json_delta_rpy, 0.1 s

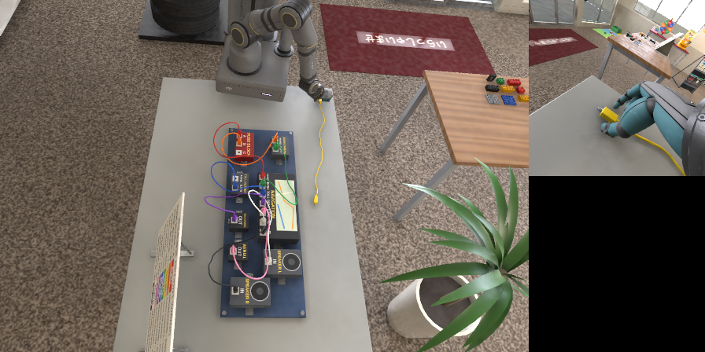R 69 360 14, -33 -7 -94, -21 98 0, 21, tips 13 16 105, 13 62 106, 5 37 62. Base. Camera 1234 108 1184, -52 3 -85, -11 99 11

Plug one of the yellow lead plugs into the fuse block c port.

{"arm": {"position": {"x": 5.2, "y": 1.2, "z": 8.7}, "grip": 0.26}}
